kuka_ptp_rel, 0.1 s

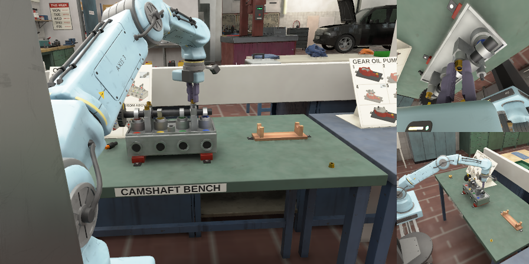R joints 9 58 -23 46 -8 95 166, 714 -198 178, -1 1 -100, -65 -76 0, 12. Torso joints 503. Base. Camera -208 -170 395, 94 -4 -34, -5 -100 -2

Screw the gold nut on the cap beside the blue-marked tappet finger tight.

PTP_REL {A1 0.33, A2 -0.07, A3 0.47, A4 0.06, A5 -0.37, A6 -0.10, A7 -2.01}
GRIP(26.9)
